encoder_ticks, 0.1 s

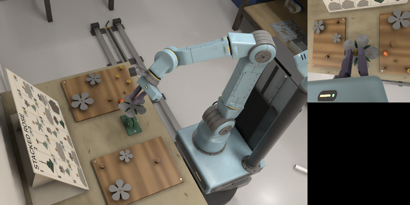R joints 0 -13 -23 123 27 40 110, 435 -108 163, 71 13 -69, 17 -98 -1, 15. Torso joints 291. Camera 799 595 1166, -34 -52 -79, -90 41 11
2053,1902,1781,3447,2350,2505,3303,15,291

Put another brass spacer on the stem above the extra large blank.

2049,1905,1775,3455,2363,2497,3290,9,291
